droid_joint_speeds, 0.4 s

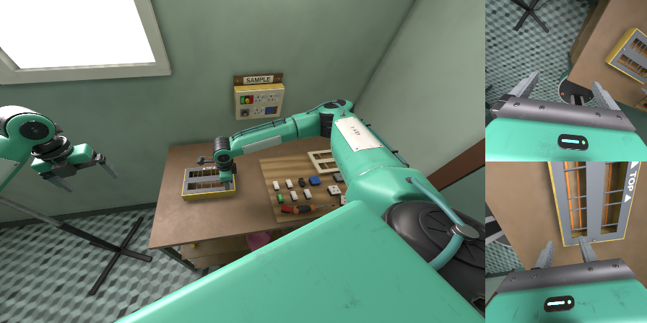R joints 80 36 -103 106 75 -74 -1, 528 -133 107, 2 0 -100, 97 -26 1, 50. L joints 64 46 -52 104 76 -112 49, 579 278 294, 0 0 -100, 0 -100 0, 110. Torso joints 706. Base. Head -24 49. Camera 128 -31 714, 60 -27 -75, -41 -91 0

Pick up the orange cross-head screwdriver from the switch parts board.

[-0.02, 0.59, -0.10, 0.51, -0.17, 0.05, -0.08, 0.54, 0.00, 0.00, 0.00, 0.00, 0.00, 0.00, 0.00, 0.00, 0.000, 0.000, 0.000, 0.000, 0.00, 0.00]
